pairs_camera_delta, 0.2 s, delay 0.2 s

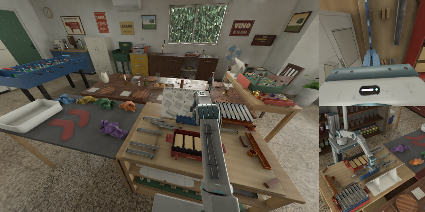R 297 108 923, -1 82 57, -22 55 -80, 4. Base. Camera 726, 0 -81 -59

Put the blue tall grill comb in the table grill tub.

position x=+0 y=-20 z=-16 rotation rx=+0.3 ry=+0.1 rz=+0.0 grip=-4 | base forward=+0 left=+0 turn_left=+0.0
